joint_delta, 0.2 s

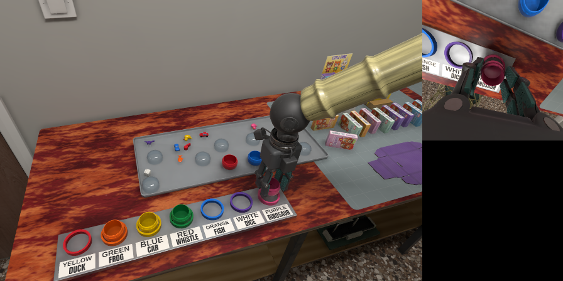R joints 141 32 28 121 -61 -50 55, 628 -196 74, 0 -1 -100, 0 -100 1, 47. Torso joints 507. Camera 238 147 647, 70 -29 -66, -35 -94 3

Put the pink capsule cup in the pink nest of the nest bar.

R499500499500500500499497
